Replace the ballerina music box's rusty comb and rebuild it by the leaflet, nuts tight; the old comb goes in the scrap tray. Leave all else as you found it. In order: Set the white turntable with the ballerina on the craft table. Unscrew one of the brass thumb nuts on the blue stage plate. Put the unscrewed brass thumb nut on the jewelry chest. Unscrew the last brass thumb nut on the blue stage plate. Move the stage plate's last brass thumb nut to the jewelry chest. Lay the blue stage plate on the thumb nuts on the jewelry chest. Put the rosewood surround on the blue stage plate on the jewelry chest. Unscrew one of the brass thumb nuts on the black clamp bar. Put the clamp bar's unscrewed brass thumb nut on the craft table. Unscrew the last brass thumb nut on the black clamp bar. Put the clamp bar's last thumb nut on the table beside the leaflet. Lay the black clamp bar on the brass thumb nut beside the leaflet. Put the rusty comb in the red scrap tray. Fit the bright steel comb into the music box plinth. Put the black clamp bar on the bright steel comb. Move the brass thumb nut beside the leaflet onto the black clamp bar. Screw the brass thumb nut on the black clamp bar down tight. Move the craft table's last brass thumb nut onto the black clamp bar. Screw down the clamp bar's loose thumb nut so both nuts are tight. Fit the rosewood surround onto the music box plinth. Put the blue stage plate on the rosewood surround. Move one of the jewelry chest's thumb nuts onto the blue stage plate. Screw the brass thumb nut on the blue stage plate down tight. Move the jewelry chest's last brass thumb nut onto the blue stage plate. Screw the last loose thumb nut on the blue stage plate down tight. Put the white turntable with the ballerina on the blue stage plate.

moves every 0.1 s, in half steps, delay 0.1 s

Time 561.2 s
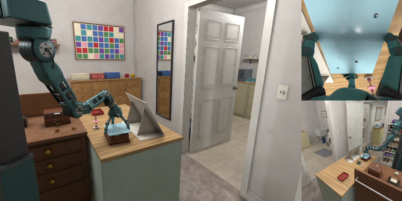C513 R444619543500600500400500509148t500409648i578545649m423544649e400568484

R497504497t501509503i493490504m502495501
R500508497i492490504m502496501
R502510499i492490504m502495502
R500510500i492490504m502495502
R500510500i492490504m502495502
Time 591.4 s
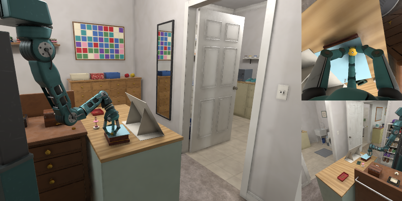C513 R443617520500600500413500549018t500483652i518511652m487507652e396573471

R494500502498516501500
hold
Ri486491492m512494493
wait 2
Ri486490493m512494494
R496498501i486490493m512494494
Ri486490493m512494494
Ri486490492m512494493
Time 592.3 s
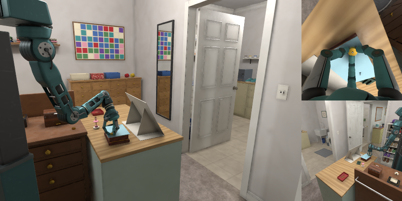C513 R443617520501600499420501560018t500483652i518511652m487507652e398572473

Ri486490492m512494493
Ri486490492m512494493
R498500501500500500500i486490493m512494494
Ri486490493m512494494
Ri486490493m512494494
Rt501510495i486489492m512494493
Rt501509496i488491494m510495495
Rt500504499i495496498m504498498
Rt500499500i501500500m499500500
Rt500499500
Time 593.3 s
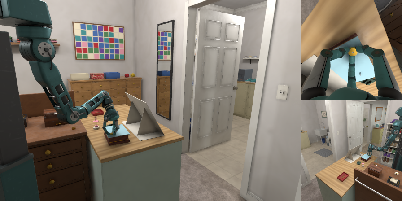C513 R443617520501600499419501559019t500483652i519511653m487507652e398572473

Rt500498500i501501500m498501500
R499500498t500498500i501501500m498501500
Rt500496499i503502499m495503500
Rt500494499i504502499m493504500
Rt500495500i502501500
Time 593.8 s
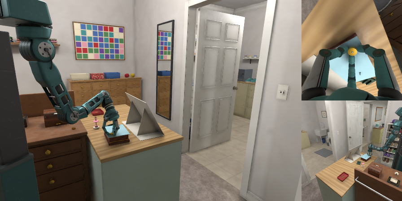C513 R443617520501600499420501560025t500480652i521512653m484509652e398572473

Ri500500501
Ri499499500
hold
hold
R498472501501496502500
R490446503503488500500
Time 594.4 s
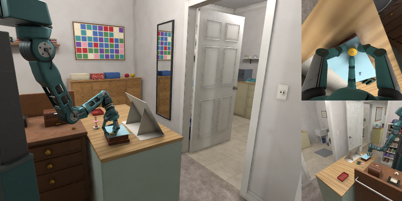C513 R443617520501600499420501560034t500475652i522513652m479512652e398572473

R462446513503472497500
R427462521502458499500
R406482527500456500500
R397498529498458501500
R396504533498460501500
